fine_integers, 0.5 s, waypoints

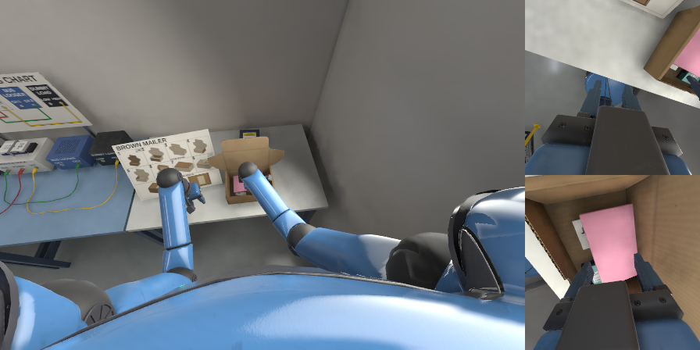R 570 1 83, 33 0 -94, 94 0 33, 75. L 460 233 144, 5 -11 -99, 22 -97 12, 40. Base. Camera 100 -8 901, 52 -6 -85, -12 -99 0
56990,105,8255,20389,20393,3489,7538,46047,23301,14399,30046,3379,572,3965,0,0,0

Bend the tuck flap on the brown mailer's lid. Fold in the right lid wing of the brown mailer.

55858,82,8294,21760,21780,980,7538,50225,21146,17419,27510,7301,-600,3965,-12,4,1
